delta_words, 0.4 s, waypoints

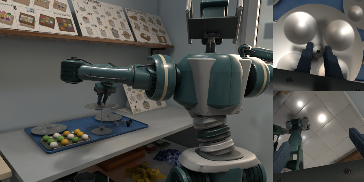R 602 148 1190, 0 100 0, 97 0 26, 110. L -190 243 1151, -29 89 36, 78 0 62, 21. Base. Camera 419, 0 15 99, 100 -2 0

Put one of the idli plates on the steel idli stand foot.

L down 62 near 1 tipaway 1 tipleft 1 close 21
